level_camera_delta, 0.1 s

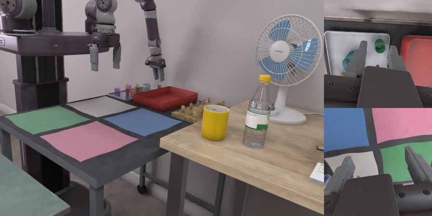R -200 176 1043, 0 100 0, -62 0 -78, 94. L 7 333 1676, 19 96 18, 69 0 -72, 40. Base. Camera 421, 2 30 95, 100 -7 0

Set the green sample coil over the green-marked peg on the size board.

R500500500500500500500 L501510495500501500500 B500500500
